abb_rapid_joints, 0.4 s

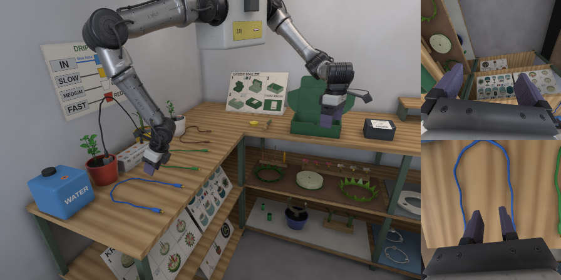R joints -6 84 -70 105 52 -49 17, 53 -548 109, -40 -18 -90, -42 91 0, 30. L joints 43 9 -64 85 42 -98 62, 478 -10 221, 0 0 -100, 0 -100 0, 94. Torso joints 601. Camera 755 -914 551, -66 63 -41, 71 70 -6
T_ROB_R: MoveAbsJ [-5.7,83.9,-70.4,105.2,51.8,-49.4,16.9], vmax, fine, tool0;
T_ROB_R: g_MoveTo 30.5;
T_ROB_L: MoveAbsJ [42.8,9.2,-64.0,85.5,41.9,-97.7,61.6], vmax, fine, tool0;
T_ROB_L: g_MoveTo 94.0;
Set_torso [600.8];

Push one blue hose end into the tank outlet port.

T_ROB_R: MoveAbsJ [-3.9,83.6,-67.9,90.6,67.8,-28.1,-2.6], vmax, fine, tool0;
